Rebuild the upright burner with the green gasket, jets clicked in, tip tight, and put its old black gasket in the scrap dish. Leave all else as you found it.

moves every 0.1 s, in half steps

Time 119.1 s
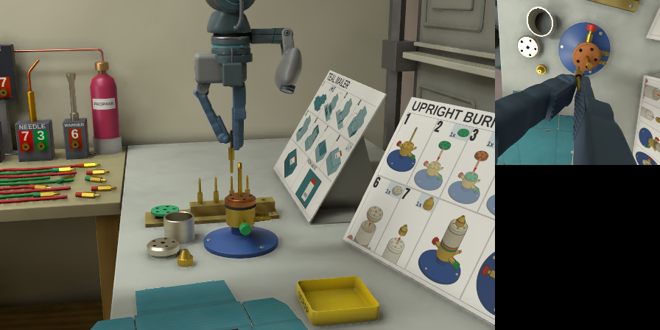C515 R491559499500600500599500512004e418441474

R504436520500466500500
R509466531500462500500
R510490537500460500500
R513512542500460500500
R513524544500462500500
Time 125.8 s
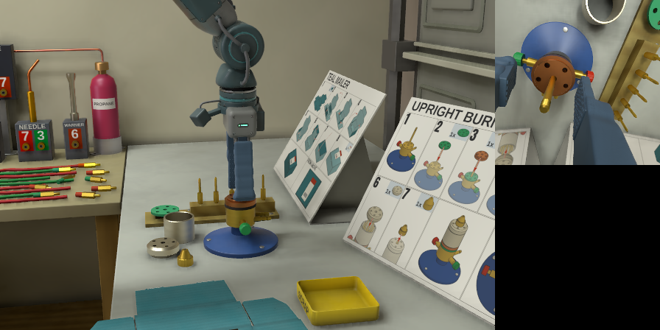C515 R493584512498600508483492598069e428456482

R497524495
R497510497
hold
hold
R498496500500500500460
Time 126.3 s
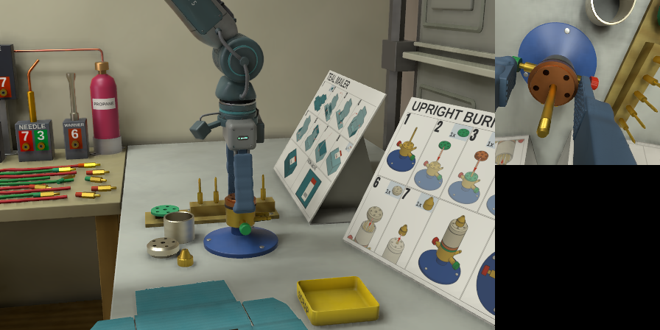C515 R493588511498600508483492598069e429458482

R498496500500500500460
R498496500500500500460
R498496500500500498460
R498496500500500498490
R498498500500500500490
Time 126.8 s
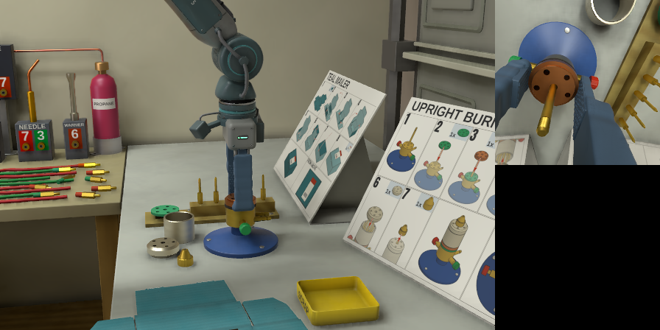C515 R493588511499600508483492598055e429457482

R498498500500500500490
hold
hold
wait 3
R498474500
R498446500
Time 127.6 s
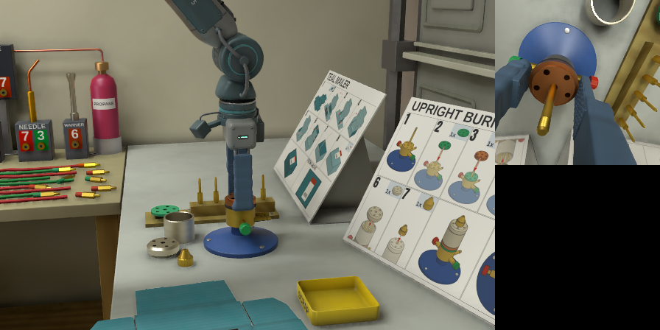C515 R493587511498600508483492598055e429457482

R498414500
R498396500
R496392501
R494404501
R486428501
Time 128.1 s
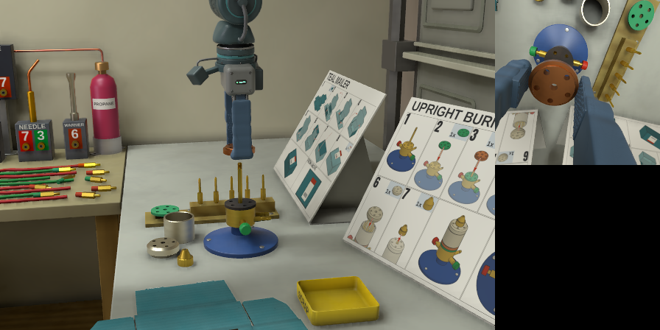C515 R492563512499600508483492598055e420444478

R476454503
R463492508
R451526510
R443558512
R439578513
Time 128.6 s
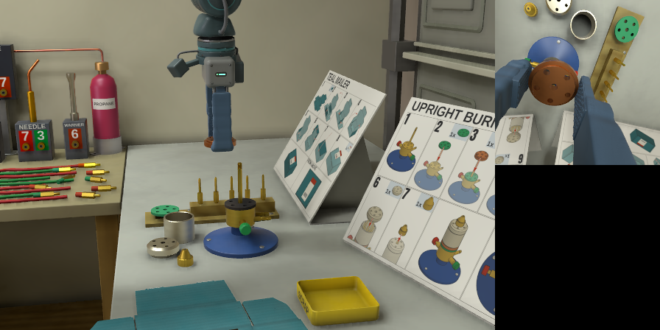C515 R483564514499600508483492598055e415440479

R435588512
R435588512
R439582511
R447574511
R462560506
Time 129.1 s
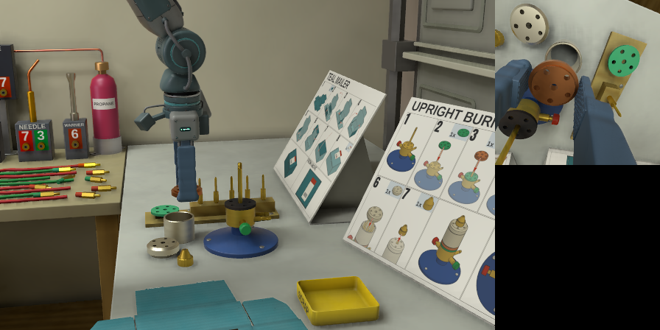C515 R467587517499600508483492598055e418446486

R476548503
R488532501
R496520499
R500508498
hold
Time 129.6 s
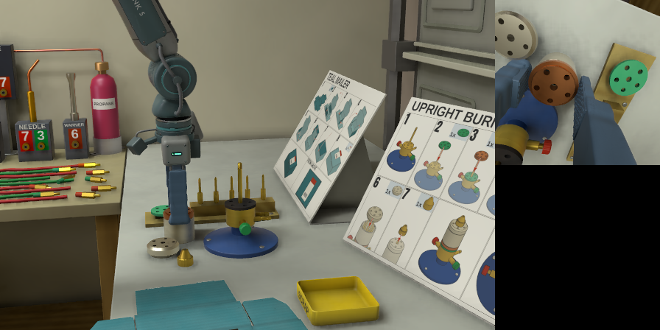C515 R464596517498600508483492598055e421451489

R498496500
hold
hold
hold
R498498498500500500514
hold
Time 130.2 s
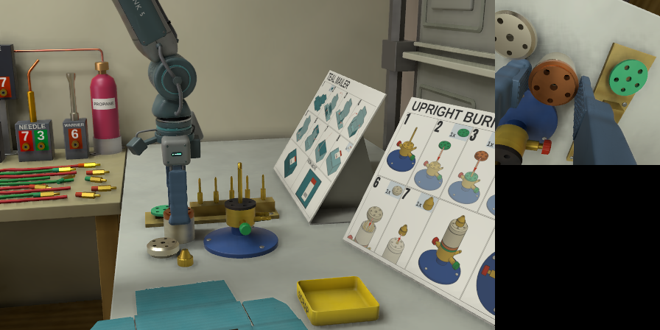C515 R464596518499600508483492598055e421451489

hold
hold
hold
hold
R498482502
R499468504
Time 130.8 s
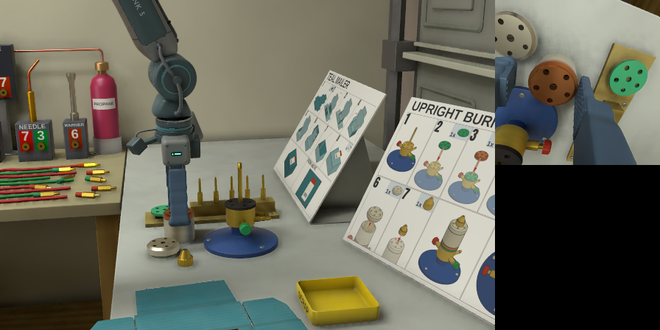C515 R464595518498600508483492598069e420450489

R502462502
R509466496
R537470490498500500500
R562474485
R582476481496500501500
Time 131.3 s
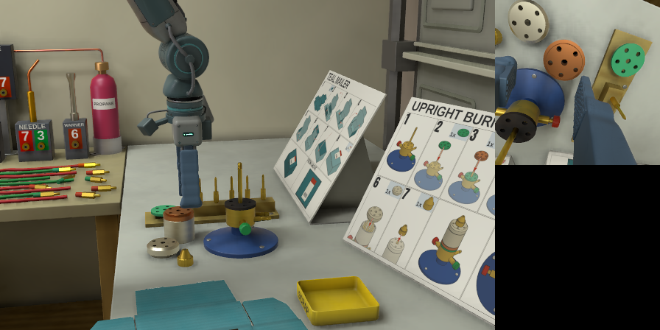C515 R472587516498600507483493598069e420448486

R592474479496500499500
R584478482
R568484484498500498500
R545498489498500498500
R523508495
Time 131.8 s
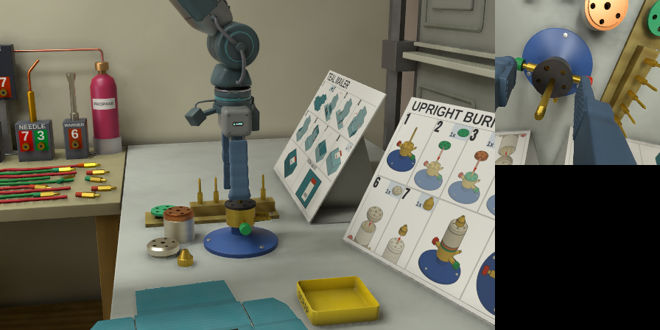C515 R492583512498600504483496598069e427455483

R508508498
R502500500500500498500
hold
R496498501
hold
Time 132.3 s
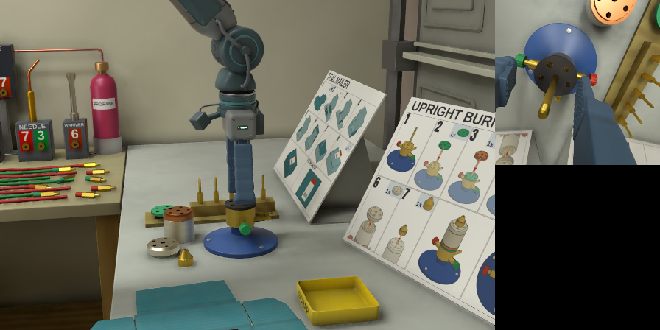C515 R493585511499600504483496598069e428456483

hold
hold
R497496503
hold
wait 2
R498512498
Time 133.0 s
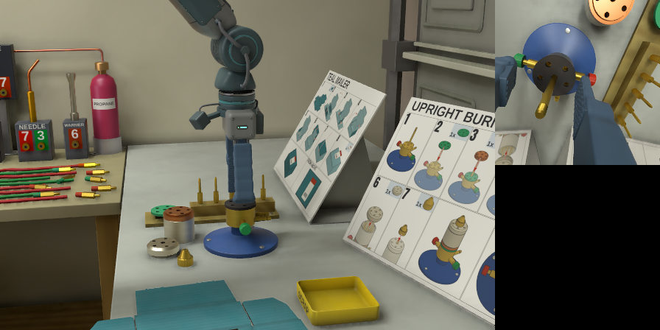C515 R493585512499600504483496598069e428456483

R500526498
R499528496
R499518494
hold
R498500498
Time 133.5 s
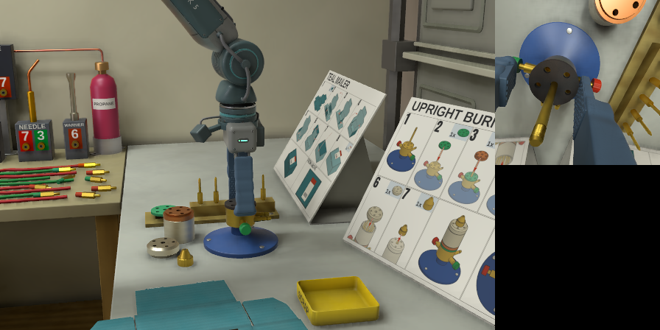C515 R493590511499600504483496598069e430459483

hold
R498500498500500500484
hold
hold
R498498498
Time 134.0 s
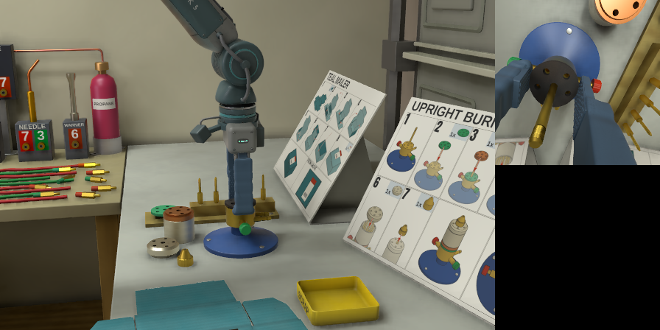C515 R493590511499600504483496598054e430459483

R498488498
R498470498
R498452500
R498440500
R498446500
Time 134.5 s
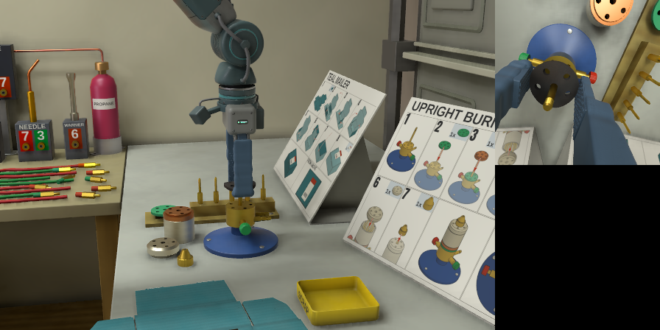C515 R493581511499600504483496598054e427454482

R498458498
R498476500
hold
R498496500
hold
hold
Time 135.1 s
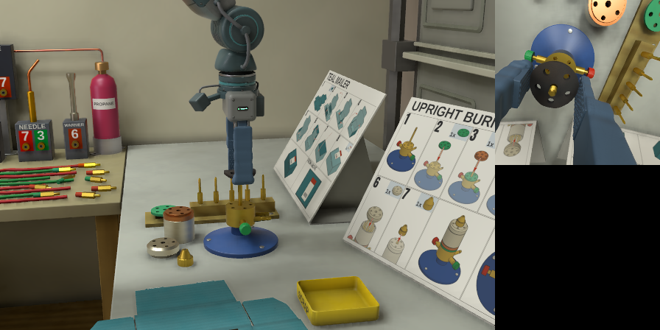C515 R493577511499600504483496598054e425452481

R498472498
R498442498
R499416496500494498500
R502408489498488498500
R511424475498482498500
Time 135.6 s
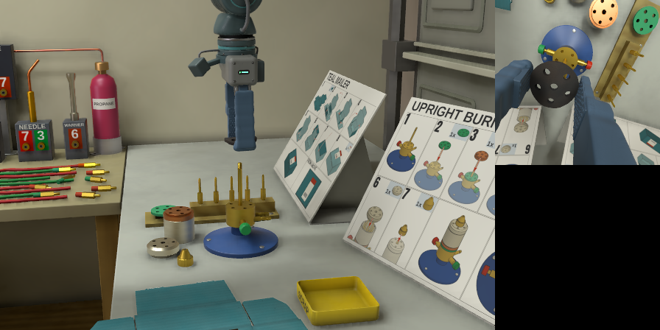C515 R494560510500600503477497597054e420444479

R520452457498478498500
R529492437498476498500
R538520420496472499500
R543544411496470499500
R542552407496470499500
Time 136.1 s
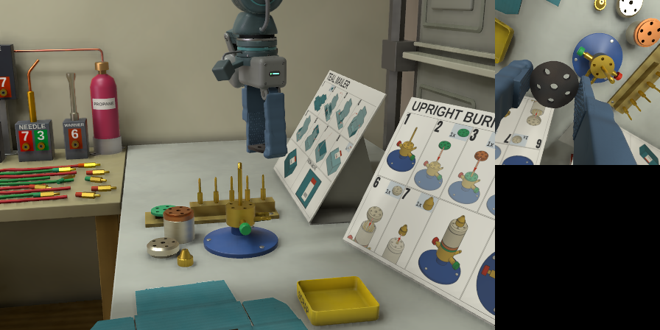C515 R503563491500600501454499589054e424446471

R542554407497472497500
R542554409497472497500
R542556409495470497500
R542556409495470497500
R542554409495472495500
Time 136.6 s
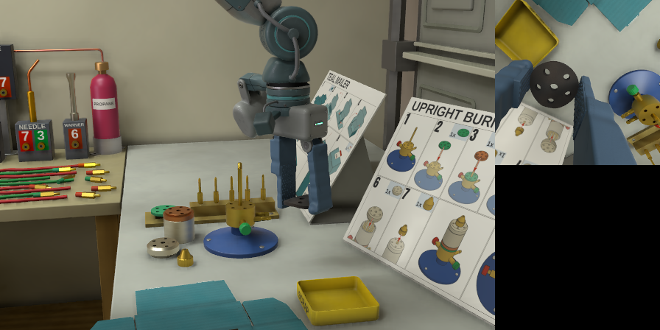C515 R514577469501600499433502575054e435458461

R541554412495472495500
R535550423497474497500
R529544437497478497500
R520536457497486497500
R508528478498492498500
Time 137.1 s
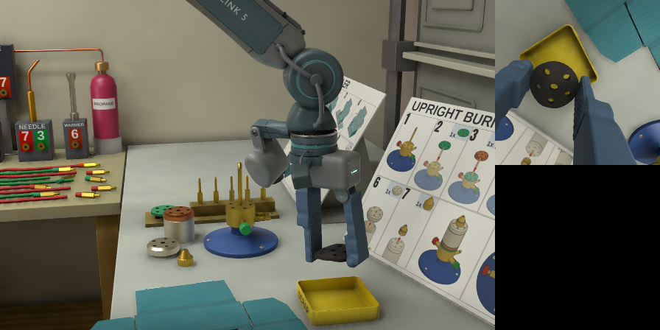C515 R523591449504600497419505558054e442470452

R501514494
hold
hold
hold
hold
R498518498
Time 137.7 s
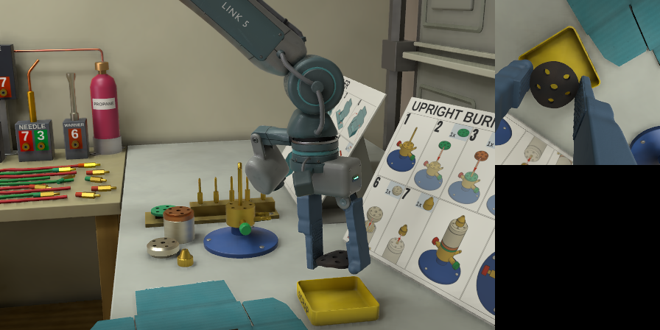C515 R523592449504600496419506558054e443472451

R497538497
R495548497
R496540499
R498530498
R498520500
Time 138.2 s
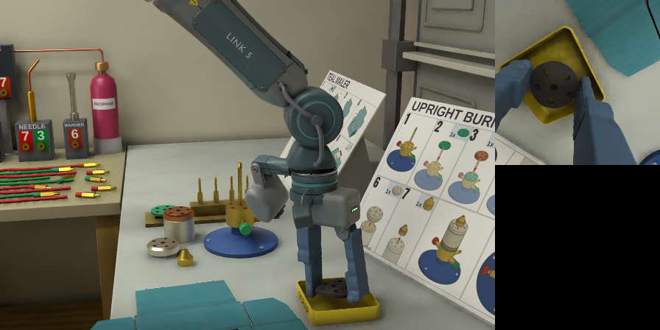C515 R523603448504600496419506558054e445479451

R498508500
hold
hold
R496498501500500500506
hold
hold
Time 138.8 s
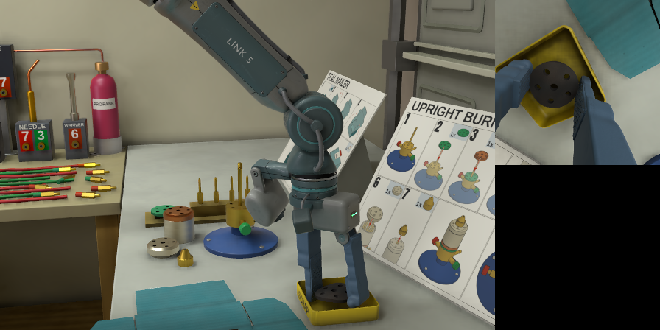C515 R523605448504600496419506558059e446480451

hold
hold
hold
hold
R498472500
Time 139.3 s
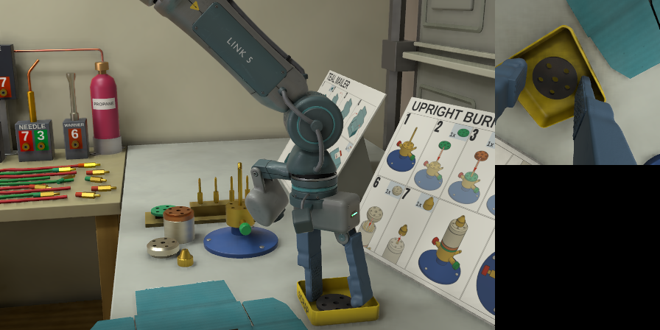C515 R523604448504600496419505558060e446480451

R496446501500500498509
R491422506500504500500
R485414515500508500500
R476422534502512502500
R462442551502514502500
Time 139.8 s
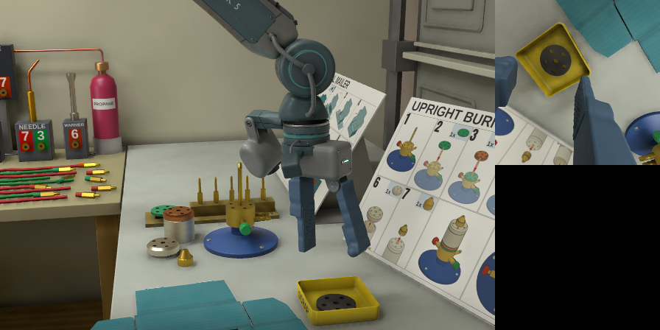C515 R519586453504600497423505563069e440466453

R447470568502518502500
R437488581502518502500
R433500588502520502500
R433502588502520502500
R433502588503518503500
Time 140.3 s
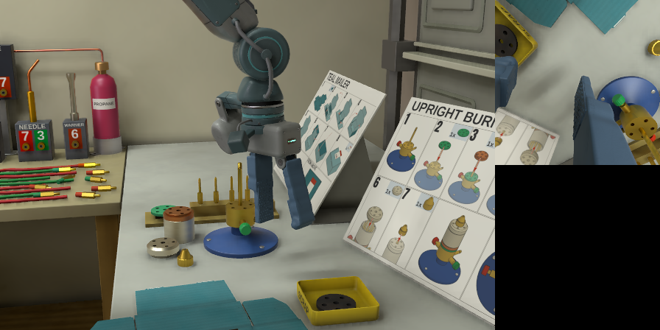C515 R505584473503600498434504575069e433456464

R433502588503518503500
R433502588502520502500
R431504588502520502500
R431502588504518501500
R433504588505518503500
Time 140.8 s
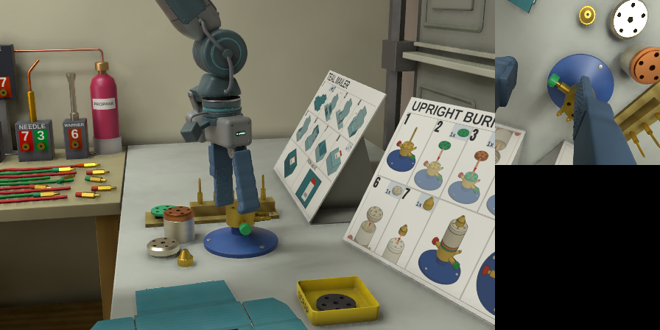C515 R486586498501600499449501586069e426450477

R433502588503520503500
R433502590502520502500
R433502590504518501500
R433504588504518501500
R433504588502518502500
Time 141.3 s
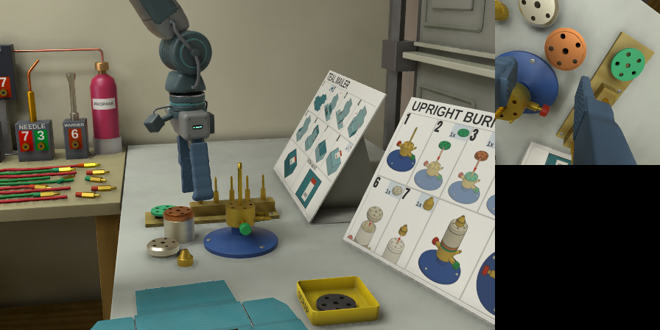C515 R469587522500600501465499594069e418448490

R432504586502518502500
R437508581504518501500
R444514573505518503500
R458530554503514503500
R473542534502510502500
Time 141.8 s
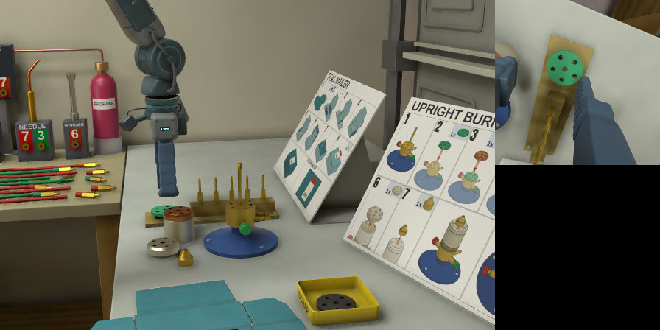C515 R455593540499600502480497598069e412450502

R485542517502508500500
R493530506
R498514500
hold
hold
hold
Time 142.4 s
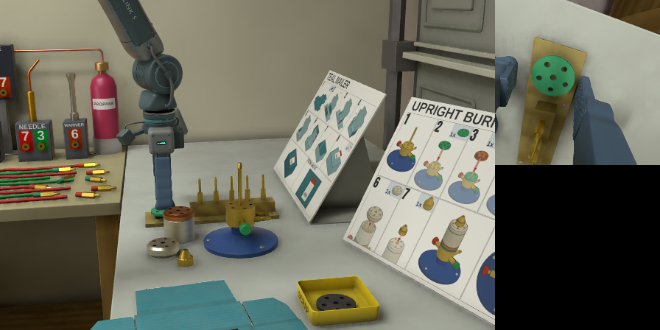C515 R454598542500600503482497598069e413455506

hold
hold
R501498496
hold
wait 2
R498512498
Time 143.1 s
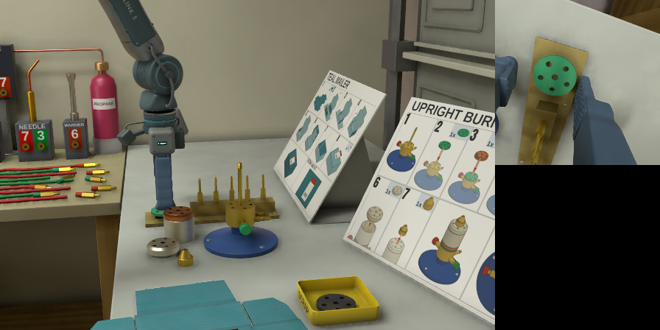C515 R455598542500600503482497598069e414455505

R500524498
R499526496
R501518494
R499508494
hold
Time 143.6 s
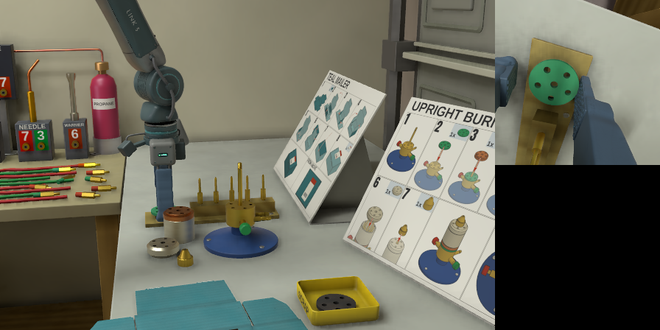C515 R455604541499600503482497598069e416459507

hold
R500496498500500500485
hold
hold
hold
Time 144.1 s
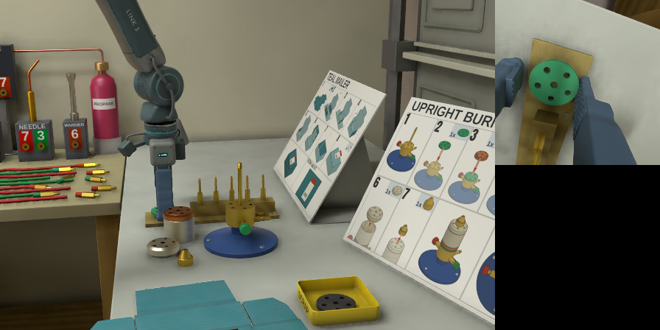C515 R455604541499600503482497598055e416459506

R498498498
hold
R498496498
R500482498
R500468498
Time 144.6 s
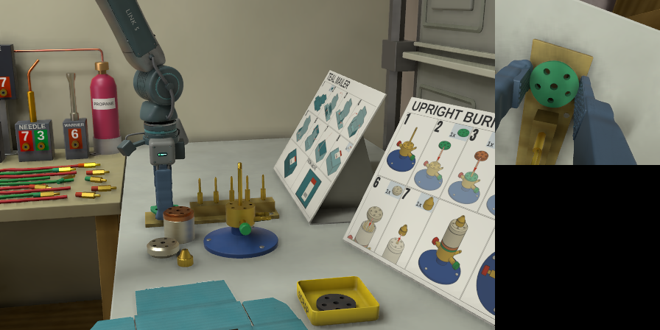C515 R455603541499600503482497598054e415458506

R500466498
R498474498
R500484500
hold
hold
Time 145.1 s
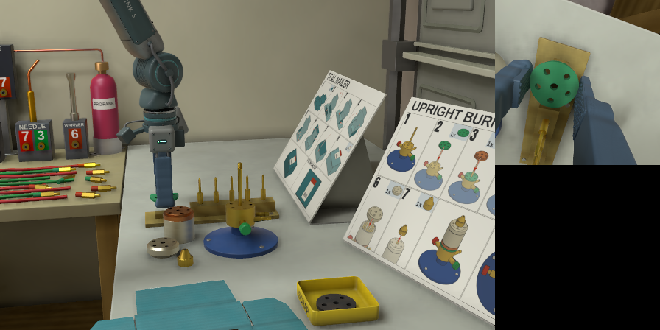C515 R455597541499600503482497598054e413454505

hold
R507480492
R517462484
R538448467
R554444454500500502500
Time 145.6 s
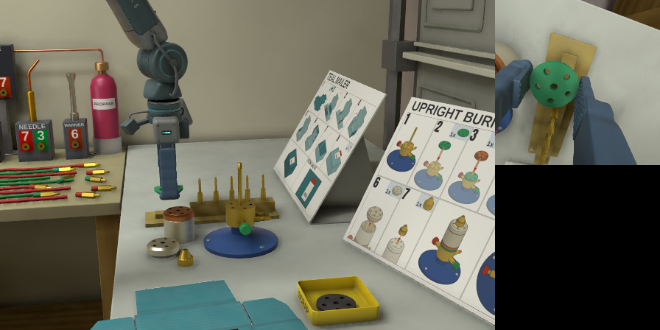C515 R459591538500600503482497598054e413451501

R565442447
R566442447
R566442445
R566442445
R566444447
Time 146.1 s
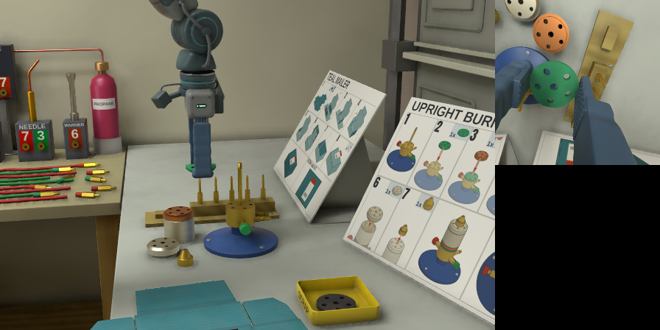C515 R477576524498600504482496598054e417446488

R565446449
R558450453
R547458459500500500500
R535478470
R526498480498500500500
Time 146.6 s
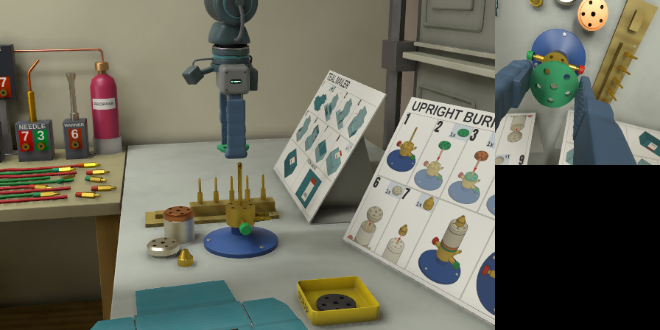C515 R491566513498600504482496598054e420446481

R514514489498500500500
R505520495
R500512498
hold
hold
hold
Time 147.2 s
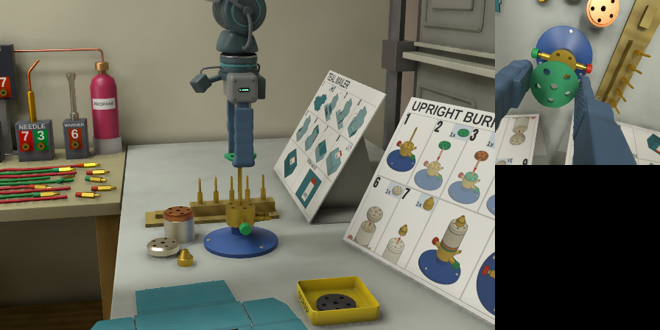C515 R493569511498600503482496598054e423448480

hold
R496498501
hold
R496498501
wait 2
R498504500
R498512500
R498516500
